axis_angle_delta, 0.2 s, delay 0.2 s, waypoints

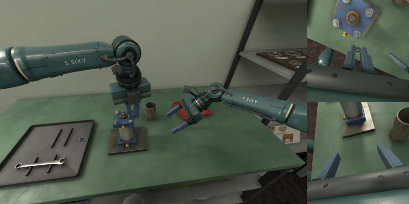R 493 -139 94, -1 77 -64, 100 0 -1, 85. L 448 13 197, 0 1 -100, 27 -96 -1, 13. Base. Camera 115 -11 501, 79 -10 -61, -13 -99 0

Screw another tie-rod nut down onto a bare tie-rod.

right position: 0.0 0.1 0.0; rotation: 0.99 -0.13 0.01 0.5
left position: 2.1 1.2 0.0; rotation: 0.01 -0.01 1.00 36.6; gripper: 1.0
base: 0.0 0.0 0.0
